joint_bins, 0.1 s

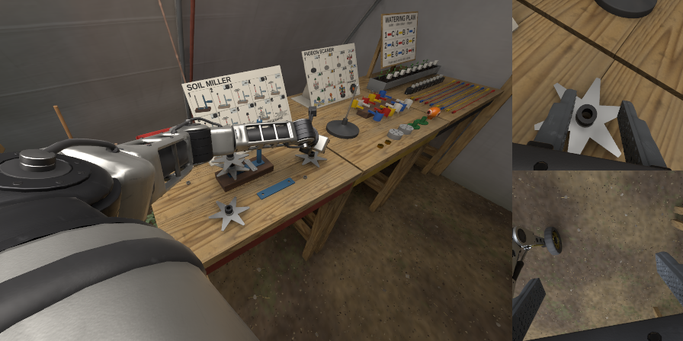R joints 105 15 72 109 71 98 52, 160 -553 1091, 0 0 -100, 0 -100 0, 110. L joints 59 39 -68 70 -151 47 53, 681 294 880, 76 10 -65, 13 -99 0, 42. Torso joints 420. Base. Head 43 43. Camera 102 56 1298, 54 50 -68, 68 -74 0

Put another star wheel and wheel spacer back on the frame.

128 128 128 128 128 128 128 255 128 126 127 124 128 125 128 98 128 128 128 128 128 128
